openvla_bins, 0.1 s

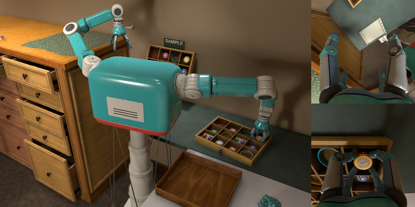R 596 196 1603, 1 87 49, 8 49 -87, 41, tips 0 -26 123, 27 0 123, 0 28 123, -27 0 123. L -221 -364 1759, 2 87 50, 93 17 -33, 126, tips 0 73 123, 73 0 123, 0 -73 123, -73 0 123. Base. Camera 1021, -2 -87 -50

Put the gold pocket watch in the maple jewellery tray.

128 130 129 128 128 128 52 128 128 128 128 128 128 128 128 128 128 128 128 128 128 128 128 128 128 255 128 128 128 128 128 128 128 128 128 128 128 128 128 128 128
